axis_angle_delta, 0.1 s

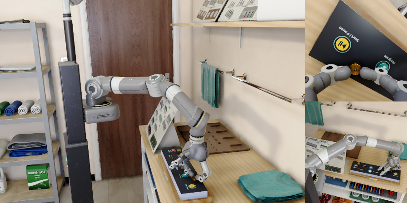R 355 -651 71, -3 6 -100, -37 93 7, 15, tips 0 -21 158, 30 120 161, 0 17 161, -30 114 166. Base. Camera -190 -1717 738, 31 92 -26, 94 -33 -4

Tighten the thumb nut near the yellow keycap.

position: -0.1 0.0 0.0; rotation: 0.14 -0.19 -0.97 0.5; gripper: 0.0; thumb: 0.0 0.8 -0.4; index: 0.0 0.5 -0.5; middle: 0.0 -1.3 -0.8; ring: 0.0 0.6 -0.5
base: 0.0 0.0 0.0
